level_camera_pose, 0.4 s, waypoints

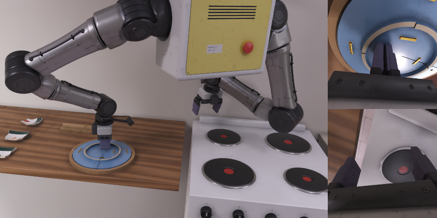R 215 564 1374, -11 98 18, 91 3 41, 94. L -197 649 1160, 1 100 2, 14 2 -99, 3. Base. Camera 678, 2 38 92, 100 -5 0
R554641593489598518591503541094 L451662540501600502514502401003 B500500500

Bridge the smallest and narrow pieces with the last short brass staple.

L451662540501600502514502401018
